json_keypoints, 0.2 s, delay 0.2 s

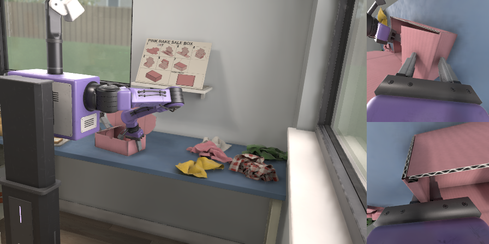R 477 -179 24, 36 -8 -93, 17 99 -2, 13. L 493 48 88, -10 -69 -71, 10 70 -70, 57. Base. Camera -1034 -937 629, 92 31 -25, 33 -94 7
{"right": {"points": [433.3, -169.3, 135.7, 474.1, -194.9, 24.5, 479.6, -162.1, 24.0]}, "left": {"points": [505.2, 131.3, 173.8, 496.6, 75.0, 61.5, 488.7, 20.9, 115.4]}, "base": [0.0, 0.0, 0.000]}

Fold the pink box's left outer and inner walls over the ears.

{"right": {"points": [432.9, -166.4, 131.7, 475.5, -192.8, 21.8, 480.3, -164.9, 20.6]}, "left": {"points": [499.3, 88.5, 185.4, 497.0, 74.7, 60.8, 487.2, 8.3, 89.7]}}
